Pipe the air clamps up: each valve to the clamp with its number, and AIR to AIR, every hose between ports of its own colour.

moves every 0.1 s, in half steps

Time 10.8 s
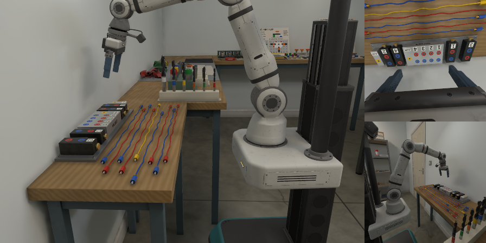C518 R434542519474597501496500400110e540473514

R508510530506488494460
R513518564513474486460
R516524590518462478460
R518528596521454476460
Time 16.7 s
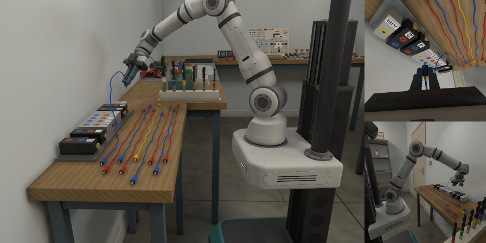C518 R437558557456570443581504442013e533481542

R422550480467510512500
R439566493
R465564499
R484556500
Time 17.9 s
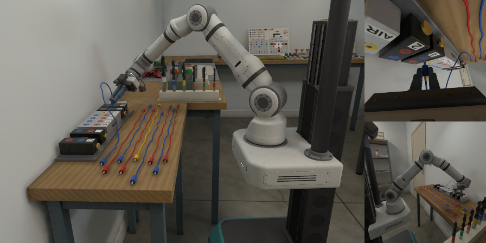C518 R423577554450558435579500439013e519494549

R500524500
R500522500502500499500
R500522500
R502520499
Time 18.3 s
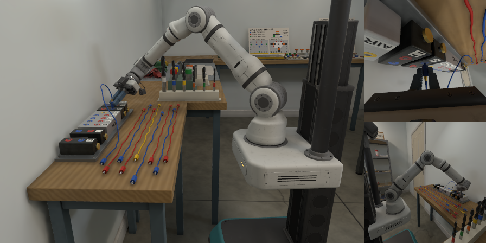C518 R423580554450557436579501439013e517495550

hold
hold
R501534497507500492500
R501550497512500489500
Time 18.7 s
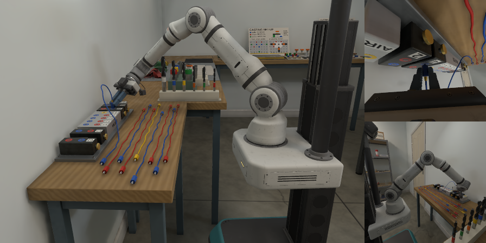C518 R423581554450559436579501439013e517496550

R501550497
R501540497
R502526499502498492500
R502510499498498497500
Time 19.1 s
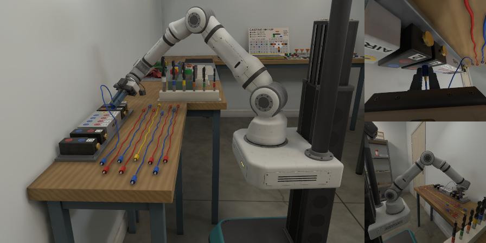C518 R423581554450559436579501439013e516496550

R502502499
R502496499499500498500
R503494501
hold
R503494501498500501500
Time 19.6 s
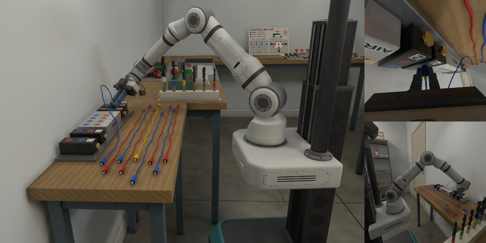C518 R423581554451559436579500439013e517496550

hold
hold
R502494499498500501510
hold
hold
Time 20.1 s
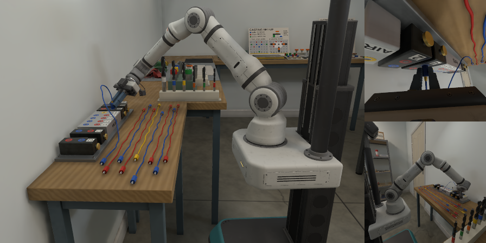C518 R423581554450558436579500439014e517496550

hold
R503498505
R517484522
R535462542
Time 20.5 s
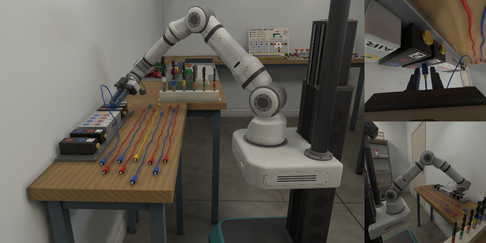C518 R424579555450558435579500439023e518495551

R553436562499500498500
R562424561500504496500
R562424520495518482500
R553434468489532469500
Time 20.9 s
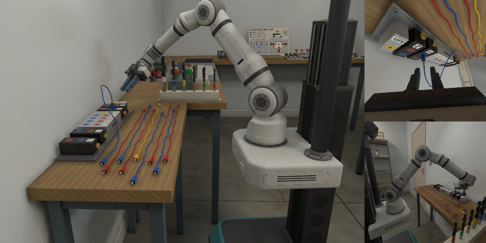C518 R436565565450559437576495435023e529487551

R533454428484540461500
R518472414484544461500
R509486410485544458500
R507488411486542460500
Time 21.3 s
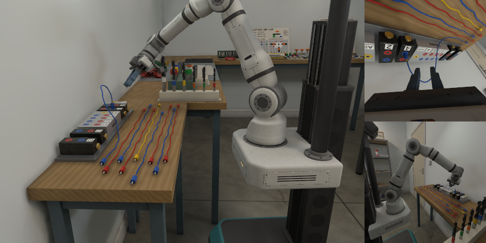C518 R441558549450567446548470418023e539477536

R503492416484542461500
R502494418484544461500
R502494418483544459500
R501496421483544459500
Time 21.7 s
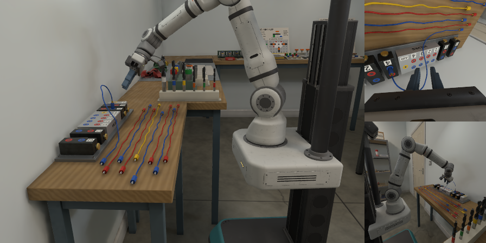C518 R442557532455576453511452413023e544472526

R499496422483544459500
R499498422486544460500
R499498422486544460500
R500500424483544459500
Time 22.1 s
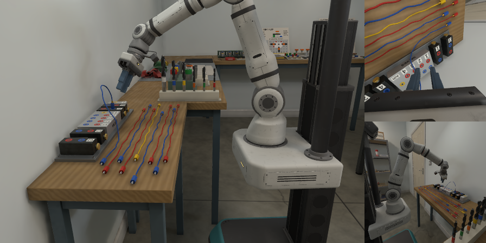C518 R442557516464583458470447421023e545471520

R499500422483544459500
R499502422483544459500
R498504420484544461500
R498508420484544461500
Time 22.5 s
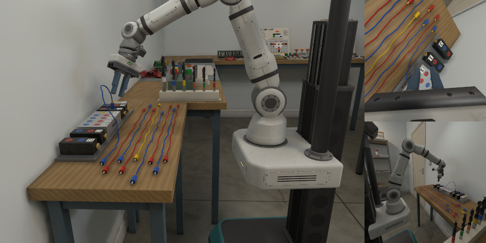C518 R442557500476587458433454442023e541472516

R499510418484544461500
R501512417483544459500
R501520417483544459500
R498530416484544461500
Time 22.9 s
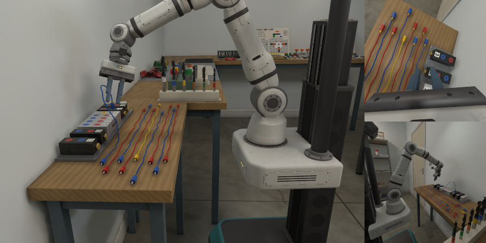C518 R442560484488588454408472471023e535475511

R500548419484544461500
R500564427484542461500
R501582444488534470500
R498592460492522482500
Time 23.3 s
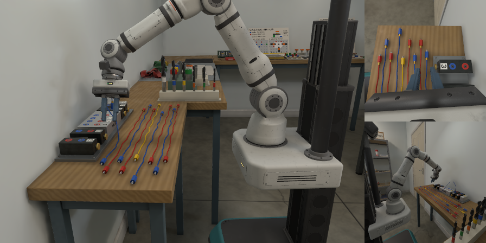C518 R441573469497585448400497500023e525481507

R500580475495510491500
R500558484
R502530495
R502510499
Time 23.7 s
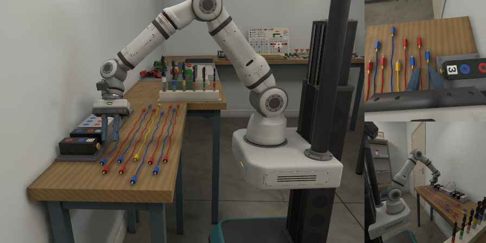C518 R441585465498584446400501504023e519485505

hold
hold
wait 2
R487520466502500499500
R477540435
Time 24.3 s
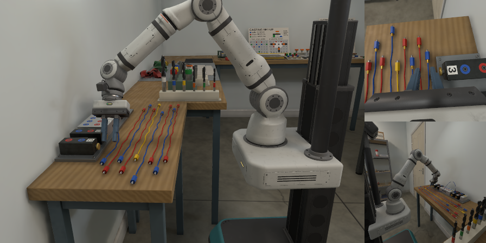C518 R441586463498585447400501504023e518486504

R481544435
R494528465501500502500
R500520484
R501524486
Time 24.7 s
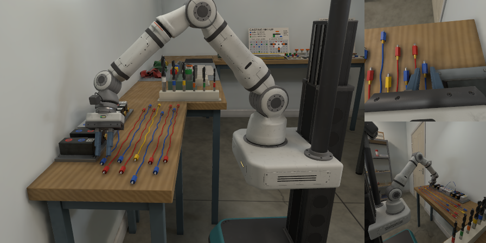C518 R438593454498585448400500504023e513490499

R499526489
R500518496
R500510500
R500506500
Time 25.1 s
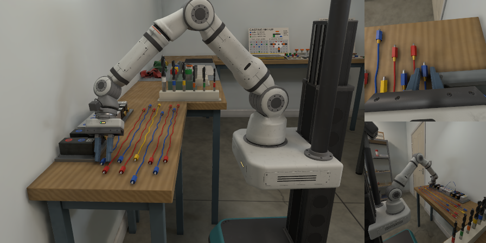C518 R438597452498585447400500504023e511492498

hold
hold
R500506500500500500477
hold
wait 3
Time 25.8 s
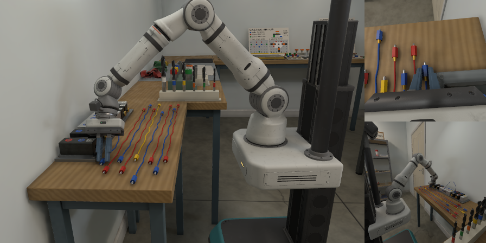C518 R438597452498585447400500504013e511492498

hold
R500490504
R501462513
R500424528509498504500
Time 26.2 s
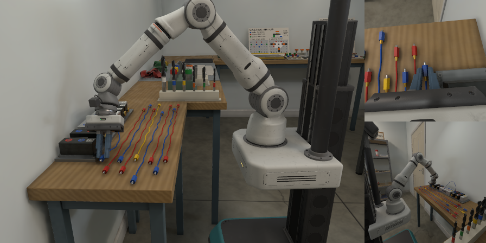C518 R438592454498585448400500504013e513490499

R500396541526492509500
R498394554541484511500
R495406567550482515500
R491424581556482517500
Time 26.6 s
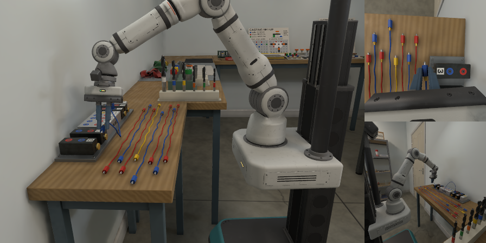C518 R438573466493596473401491493013e524482500

R490440588556480517500
R490456591556480517500
R488466592556480517500
R488470592557480519500
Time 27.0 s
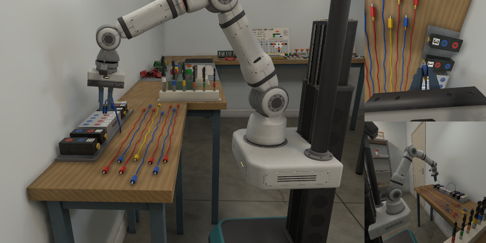C518 R435564484483598509404486474013e530478500

R486476593557480519500
R486478593557480519500
R485480596556482517500
R484482597556482517500
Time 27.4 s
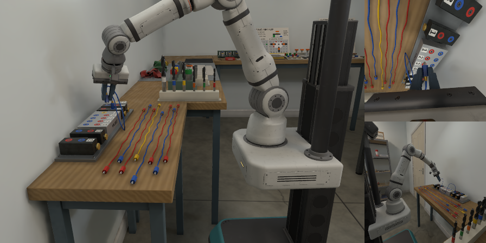C518 R432559504468585542411487457013e534476500

R479484601556480517500
R472488605558480518500
R463492613558480518500
R445508598547484515500
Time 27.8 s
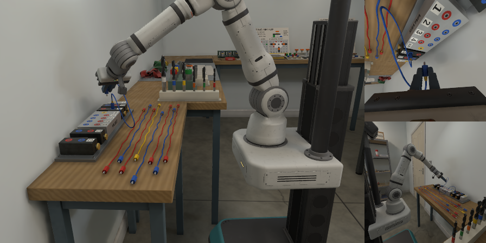C518 R426557525452559565419497442013e534476502

R422530569530488508500
R421550538515494505500
R439566518
R466564505
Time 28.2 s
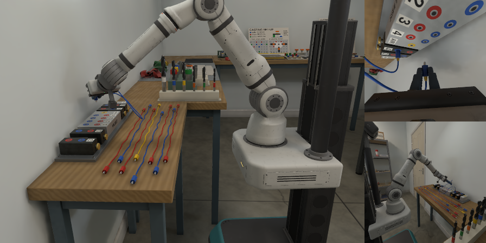C518 R412567533448551568421500439013e520484503

R484554500
R496536500
R501516502
hold
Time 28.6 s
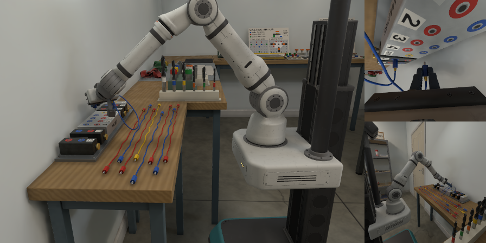C518 R411573533447551568421500439013e515488503

hold
R502500499
R502508499502500499500
R503522498
R503532498
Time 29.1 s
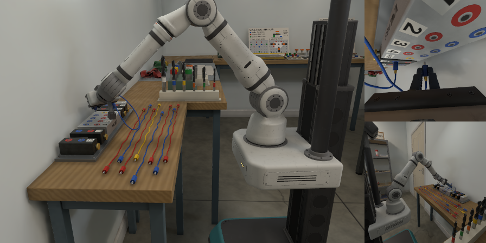C518 R411576532448551568421501439013e514489502

R502528499
R500526500499500498500
R500530500496500498500
R501538502493500495500
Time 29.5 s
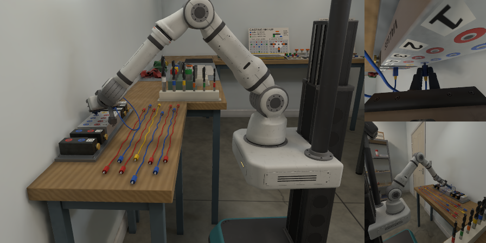C518 R411580532447551568421500439013e512491502

R501550502490500490500
R499556503489500488500
hold
R501536502493500492500
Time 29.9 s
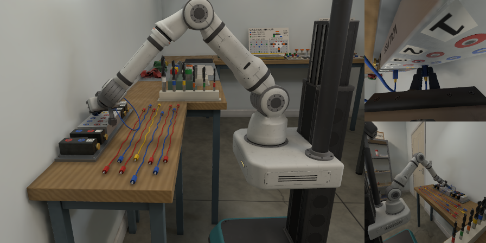C518 R411581533448552567421500439013e511491502

R502520499497500495500
R502508499501500497500
R502500499502500499500
R502496499
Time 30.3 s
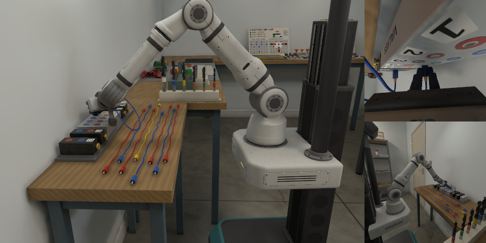C518 R411581532448551568421501439013e511491502

hold
hold
R502496499500500500510
hold
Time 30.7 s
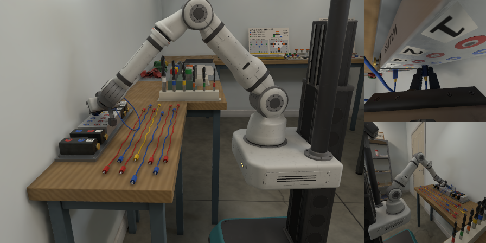C518 R411581532448551568421501439018e511491502

hold
hold
R508492491
R524476470
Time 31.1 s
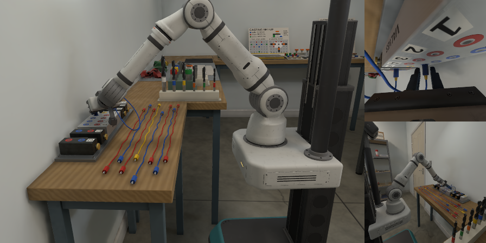C518 R412580531448551568421501439023e512490502

R541458447497500499500
R555446427492502498500
R559444421480506493500
R556448420464510488500
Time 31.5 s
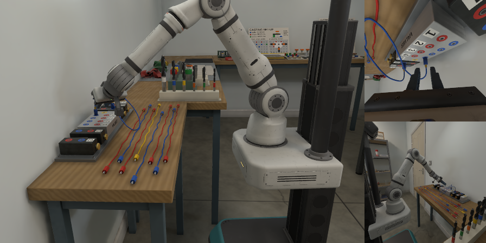C518 R424569517451559564419498441023e523483498

R546456423450514485500
R540462424444514483500
R535470425444514483500
R532476427446514482500
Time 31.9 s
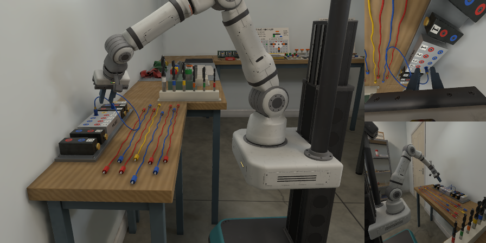C518 R432562501464584541413487452023e534476499

R530482428446514482500
R526484428444514483500
R524486429444516483500
R521488428443516481500
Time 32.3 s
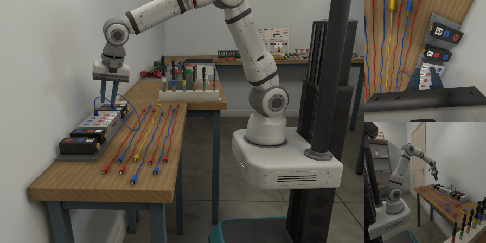C518 R438559487478597510407482468023e536475501

R520492426443514481500
R520494426444514483500
R522500425444514483500
R521504424444514483500
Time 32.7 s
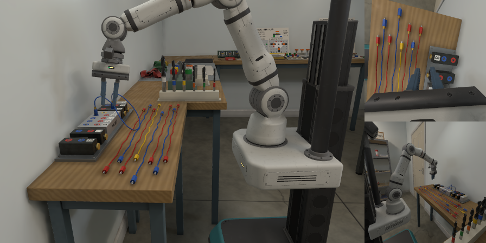C518 R442558471489596474403484483023e535475503

R519514425444514483500
R518528426444514483500
R514548432444516483500
R510568444446516482500
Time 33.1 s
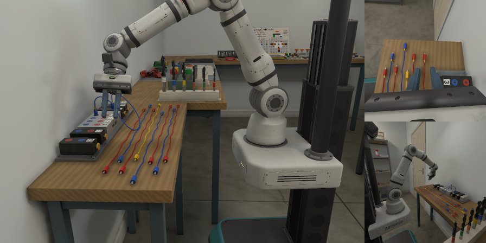C518 R446565456495580441400492498023e532477504

R506584458452514484500
R501592469464510488500
R499582478475506493500
R500564484
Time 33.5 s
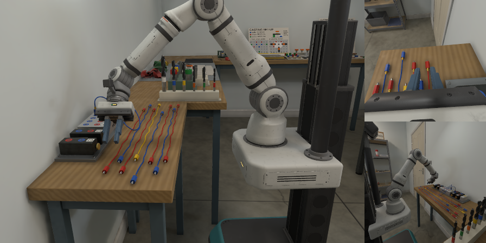C518 R446582450497565424400500505023e520484504

R500542491
hold
R500504500
hold
hold
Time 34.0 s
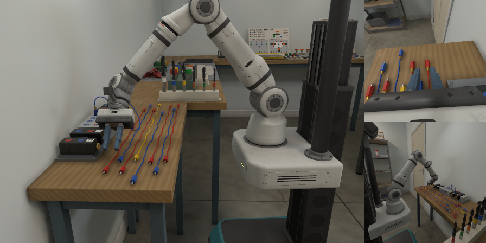C518 R446585449496565424400500505023e517487503

R492518474509496500500
R486536451518492499500
R487550445
R496546461507496501500
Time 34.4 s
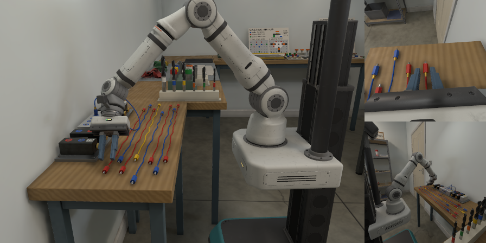C518 R444592442500571429400501501023e513490498

R500534479
R500522488500500500500
hold
R501504502
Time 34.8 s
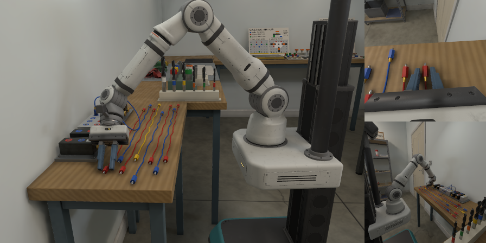C518 R444596439500571429400500501023e511493496

hold
hold
R501504502500500500477
hold
hold
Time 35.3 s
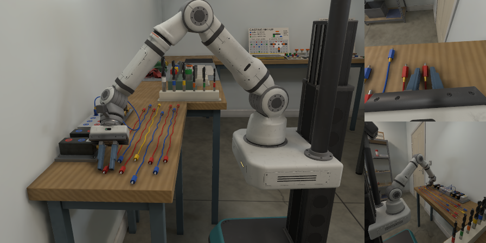C518 R444596439500570429400500501022e510493496

hold
hold
hold
R498488505
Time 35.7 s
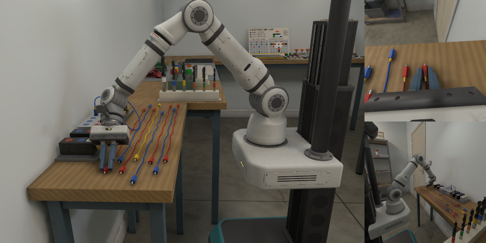C518 R444596439500570429400500500013e511493496

R500460516503500501500
R500426525515496503500
R502408531535490510500
R499408535550486515500
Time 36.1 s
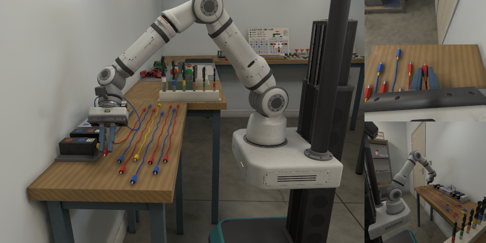C518 R444582444499581441400496496013e518486497

R498416540556484517500
R494426547557484516500
R491438553559484515500
R491448558559484515500
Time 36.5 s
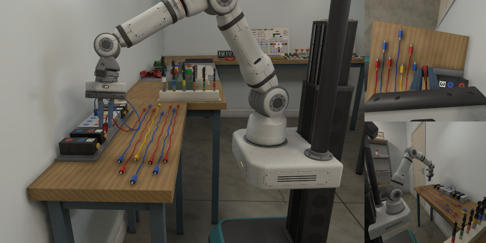C518 R443568454494597477402489482013e528480495

R490458563557484516500
R489464566557484516500
R489470570557484516500
R488476571559484515500
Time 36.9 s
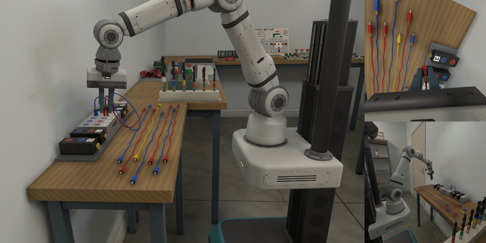C518 R440560468483597515407488466013e532478493

R484480573559482515500
R476484576558482513500
R466490577558484513500
R445508566554486513500
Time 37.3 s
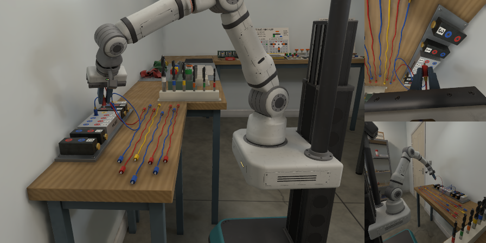C518 R434557483470582548412496453013e532479491

R426532544546486513500
R423554523533490509500
R440568511
R465568506505498502500
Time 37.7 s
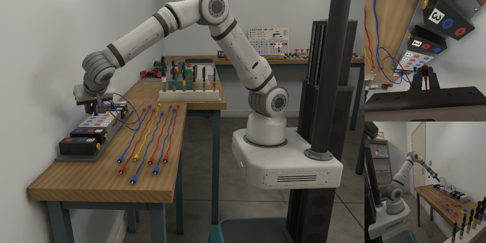C518 R421568488463570561415500448013e521487486

R486556503
R497538499
hold
R503504501
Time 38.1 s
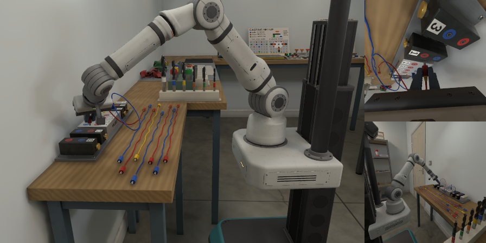C518 R420574488462569561415501447013e517491485

hold
hold
R499512498
R499524498
